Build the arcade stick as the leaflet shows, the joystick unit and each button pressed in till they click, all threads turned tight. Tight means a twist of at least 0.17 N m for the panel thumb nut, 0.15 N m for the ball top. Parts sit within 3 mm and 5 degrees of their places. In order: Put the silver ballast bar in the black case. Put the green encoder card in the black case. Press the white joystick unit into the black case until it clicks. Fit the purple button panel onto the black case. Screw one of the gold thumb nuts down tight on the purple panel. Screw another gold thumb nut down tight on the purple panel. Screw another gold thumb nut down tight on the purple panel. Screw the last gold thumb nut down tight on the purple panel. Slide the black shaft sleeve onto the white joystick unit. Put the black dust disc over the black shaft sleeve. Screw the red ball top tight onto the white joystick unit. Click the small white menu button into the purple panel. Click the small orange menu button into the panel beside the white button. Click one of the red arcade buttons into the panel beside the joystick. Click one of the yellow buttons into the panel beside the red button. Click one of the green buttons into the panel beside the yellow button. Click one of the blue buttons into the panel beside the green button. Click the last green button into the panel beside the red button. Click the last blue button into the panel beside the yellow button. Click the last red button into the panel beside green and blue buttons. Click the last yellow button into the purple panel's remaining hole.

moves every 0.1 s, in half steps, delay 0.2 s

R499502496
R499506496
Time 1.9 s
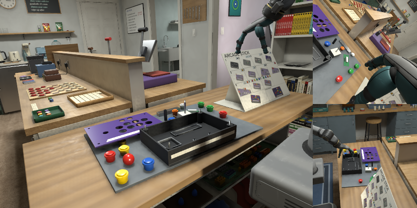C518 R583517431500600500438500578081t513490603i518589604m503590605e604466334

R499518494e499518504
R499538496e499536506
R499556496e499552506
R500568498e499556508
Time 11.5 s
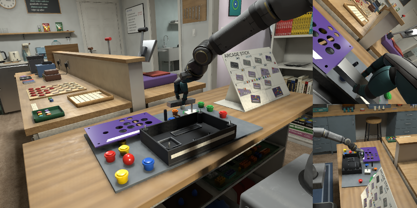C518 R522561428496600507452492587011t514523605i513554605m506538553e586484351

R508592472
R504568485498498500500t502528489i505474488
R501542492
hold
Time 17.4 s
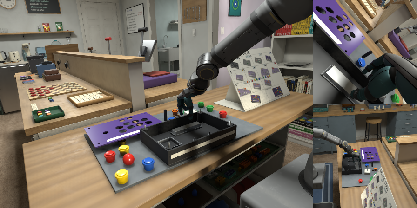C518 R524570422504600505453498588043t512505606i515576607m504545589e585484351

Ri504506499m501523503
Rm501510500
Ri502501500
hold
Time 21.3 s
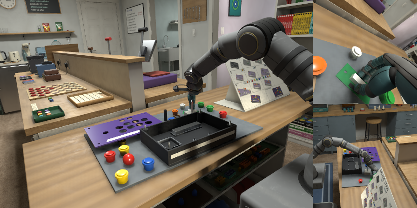C518 R539584473500600500519500598013t513526605i520551606m505552606e565507381

Rt501506498i499496498m500498498
Rt501510497i499495498m500497498
Rt501513496i499495498m500495498
R502498500500498500500
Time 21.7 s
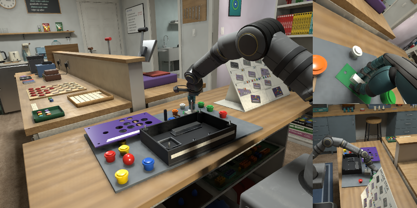C518 R539584473500600500519500598009t513527605i520548606m505549605e565508381

R504476497500496500500i498494498
R507450493500490500500
R524430474500476502500
R545422451500462502500
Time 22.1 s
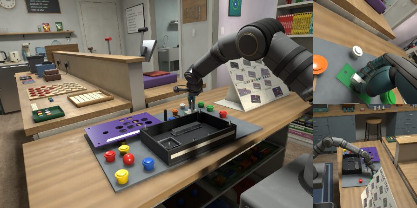C518 R538583473500600500518500598008t512528604i520548606m506549605e566506380

R569428423500448500500
R584438402500440500500
R592448391500436500500
R594454388500436500500
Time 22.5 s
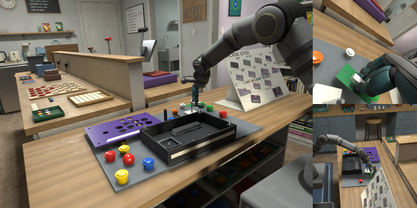C518 R545571466500600500498500600008t512528604i520548606m506549605e579493371

R587466397500440500500
R574480414500446498500
R551506439500458500500
R531524465498470500500
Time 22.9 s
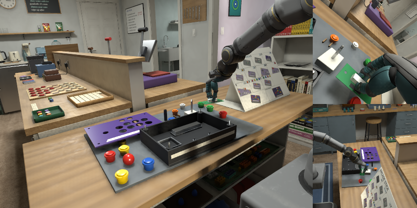C518 R558565451500600500469500595008t512528604i520548606m506549605e592486360

R518528483
hold
hold
hold
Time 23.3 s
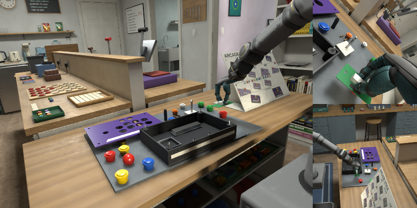C518 R564567443500600500451500587008t512528604i520548606m506549605e595484354

hold
hold
B499503500
B496513500
B491527500
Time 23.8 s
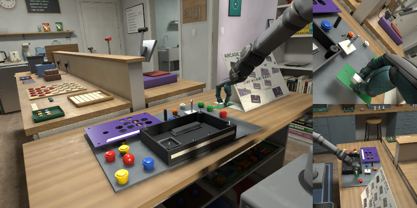C518 R565567443500600499450501587008t512528604i520548606m506549605e595484354

B486541501
B482550501
B480556501
B480558501
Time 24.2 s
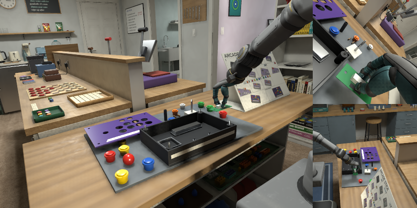C518 R558567435500600499450501587008t512528604i520548606m506549605e588484347

B481556501
Rt502511497m499494498 B484550500
B487539500
B491526500
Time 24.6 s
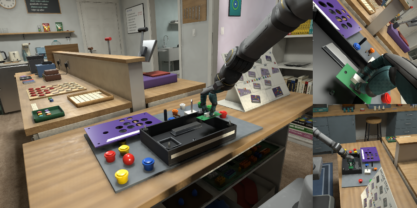C518 R540567413500600500450500587008t512528604i520548606m506549605e569484324

B496512500
hold
hold
hold
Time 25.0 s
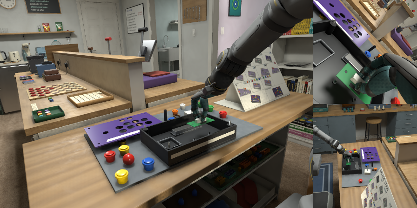C518 R534567406500600500450500587008t513528604i520548606m505548606e564484318

hold
hold
hold
R506526499
